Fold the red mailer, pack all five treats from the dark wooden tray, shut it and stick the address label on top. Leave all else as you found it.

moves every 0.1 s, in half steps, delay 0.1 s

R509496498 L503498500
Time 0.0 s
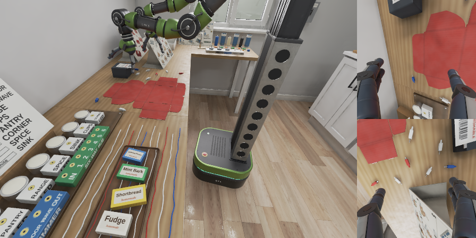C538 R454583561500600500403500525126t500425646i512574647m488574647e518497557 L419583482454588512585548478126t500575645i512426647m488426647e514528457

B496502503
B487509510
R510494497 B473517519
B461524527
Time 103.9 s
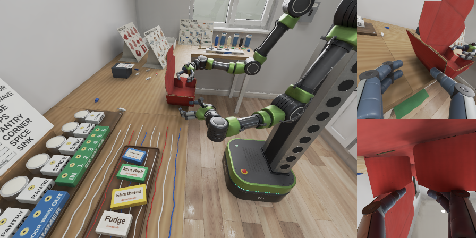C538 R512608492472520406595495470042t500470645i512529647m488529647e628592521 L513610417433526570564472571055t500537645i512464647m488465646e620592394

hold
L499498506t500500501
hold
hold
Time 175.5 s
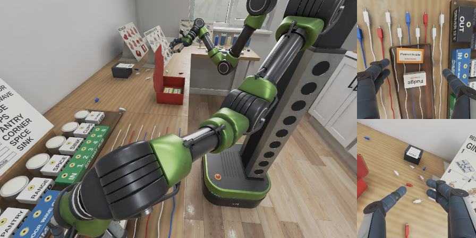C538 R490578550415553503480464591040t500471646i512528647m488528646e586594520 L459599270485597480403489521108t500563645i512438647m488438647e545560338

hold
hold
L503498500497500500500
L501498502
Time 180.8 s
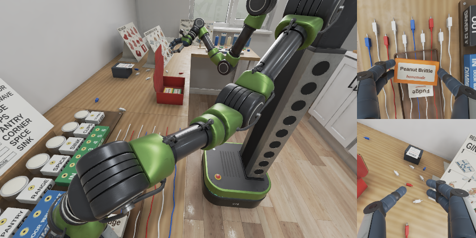C538 R490578550415553503480464591040t500471646i512528647m488528646e586594520 L460600270494596474403501526084t500551645i512450646m488450646e542557338

L560440644512538480500
L570490656509536483500
L580532661509530485500
L583556662506526488500
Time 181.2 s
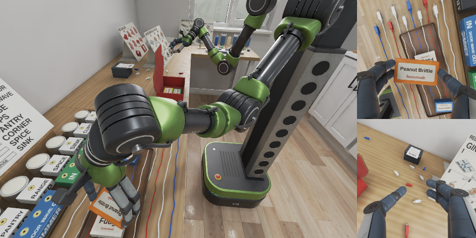C538 R490578550415553503480464591040t500471646i512528647m488528646e586594520 L468591290498598480411507544084t500551645i512450646m488450646e544565345

L586568659505522491500
L590570658502518493500
L596568656501516494500
L600562655499516496500
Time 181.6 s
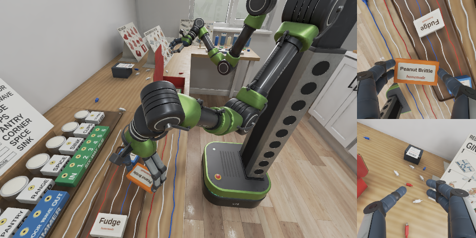C538 R490578550415553503480464591040t500471646i512528647m488528646e585594520 L480600314500598482417510554084t500551645i512450646m488450646e555581359

L606550656499516498500
L610536655496516501500
L612516657492516503500
L610494658489518506500
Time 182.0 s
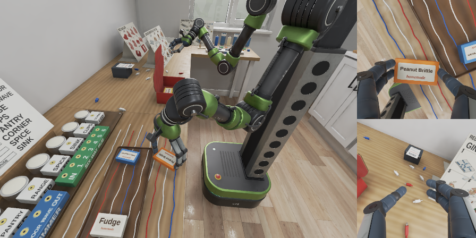C538 R490578550415553503480464591040t500471646i512528647m488528646e585594520 L497608341498598479422512561084t500551645i512450646m488450646e577594379

L597464658486520511500
L573438656484524515500
L531420654483530521500
L485416652486536521500
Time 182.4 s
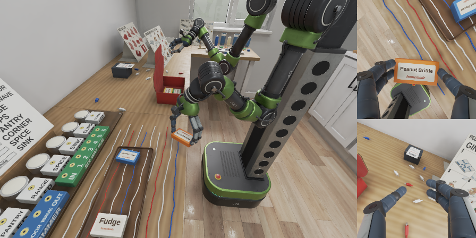C538 R490578551415553503480464591040t500471646i512528647m488528646e585594520 L509603361490596472427512568084t500551645i512450646m488450646e591597389

L450426652491540520500
L428440657497542515500
L423458663502544512500
L425472669506544508500
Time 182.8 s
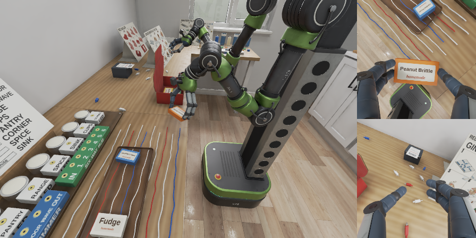C538 R490578551415553503480464591040t500471646i512528647m488528646e585594520 L501592384475592470441510580084t500551645i512450646m488450646e590597391

L437484678507544505500
L449494683508544501500
L464502687509544498500
L478510688509544495500
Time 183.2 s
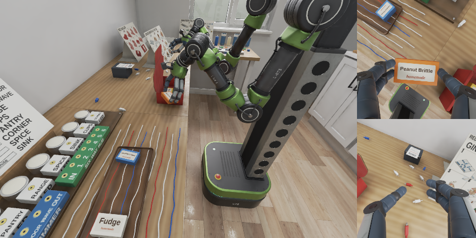C538 R490578551415553503480464591040t500471646i512528647m488528646e585594520 L491589410468592479460507592084t500551645i512450646m488450646e579596395

L494514689511544494500
L508518690509542493500
L522522689508542491500
L536524686510542490500
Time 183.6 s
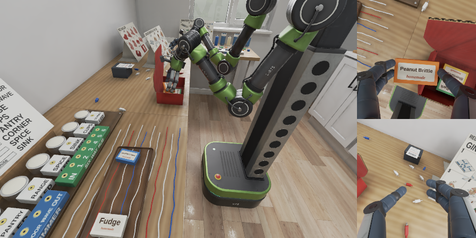C538 R490578551415553503480464591040t500471646i512528647m488528646e585594520 L490592439467594490481505598084t500551645i512450646m488450646e573594401

L549526684508540488500
L554526671508538488500
L545520628507528492500
L530512576
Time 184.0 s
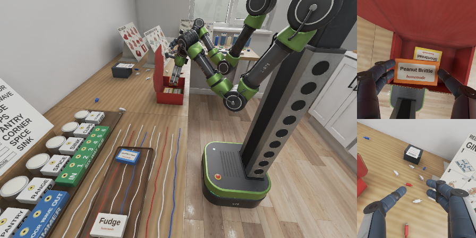C538 R490578551415553503480464591040t500471646i512528647m488528646e585594520 L496596466472596499502502600084t500551645i512450646m488450646e570592409

L516506533503508498500
hold
hold
hold
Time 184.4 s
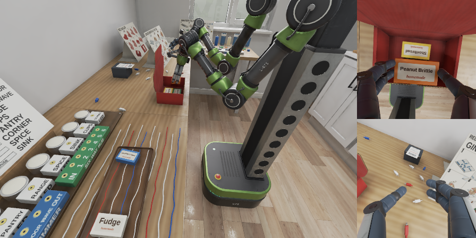C538 R490578551415553503480464591040t500471646i512528647m488528646e585594520 L499597473473596502507500600084t500551645i512450646m488450646e570591412

L502498499
hold
L502498496
L501498494
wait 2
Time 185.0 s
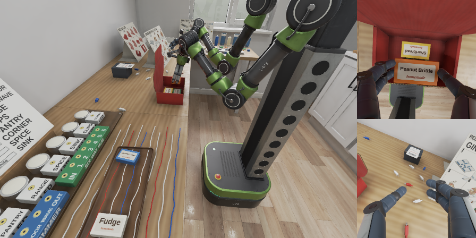C538 R490578551415553503480464591040t500471646i512528647m488528646e585594520 L499597473473596502507500600084t500551645i512450646m488450646e570591412

hold
L482516499499500506500
L460534501502500512500
L443552502501500514500
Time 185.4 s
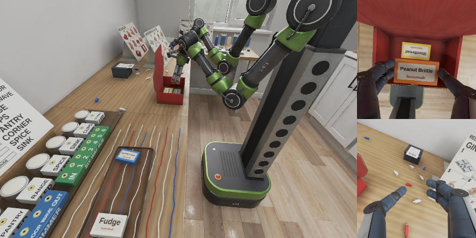C538 R490578551415553503480464591040t500471646i512528647m488528646e585594520 L497598473472596502507500600084t500551645i512450646m488450646e570591412

L440562502502500516500
L453572502
L469578499502500509500
L484570500
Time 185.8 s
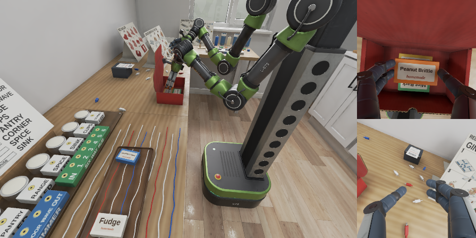C538 R490578551415553503480464591040t500471646i512528647m488528646e585594520 L488609474466594502507500600084t500551645i512450646m488450646e571592410

L494554499
L499532498
hold
hold
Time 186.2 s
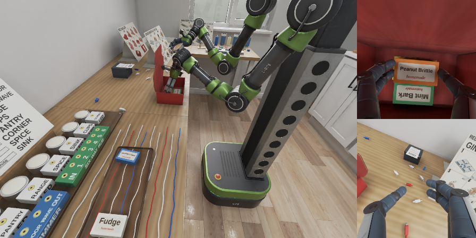C538 R490578551415553503480464591040t500471646i512528647m488528646e585594520 L487615474464593502507500600084t500551645i512450646m488450646e573593409

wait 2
Lt500491500i500508500m500508500
Lt500500501i500500501m500500501
Lt500501500i500498500m500498500
Lt500502500i500497500m500497500
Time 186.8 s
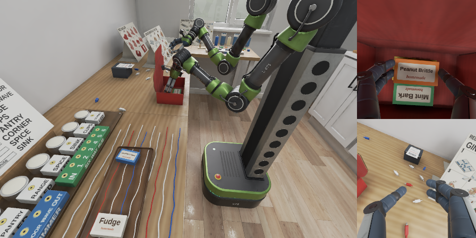C538 R490578551415553503480464591040t500471646i512528647m488528646e585594520 L487616474464593502507500600087t500553645i512449646m488449647e573593409

Lt500503500i500497500m500497500
Lt500508500i500493500m500492500
Lt500508500i500493500m500490500
Lt500505500i500495500m500490500
